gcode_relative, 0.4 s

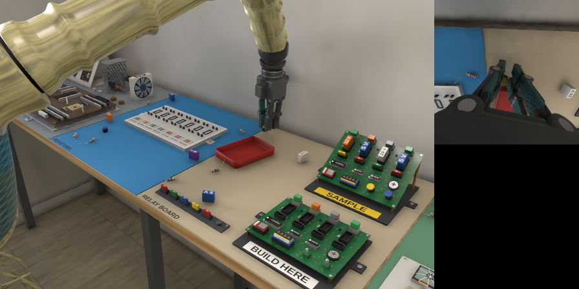R 904 -99 56, 1 0 -100, -16 -99 0, 15. Base. Camera 56 -838 556, 58 67 -46, 76 -65 0

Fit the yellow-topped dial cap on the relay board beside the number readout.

G91 G1 X-47.0 Y-60.2 Z26.2 A0.2 B0.0 C-2.1 S9.0
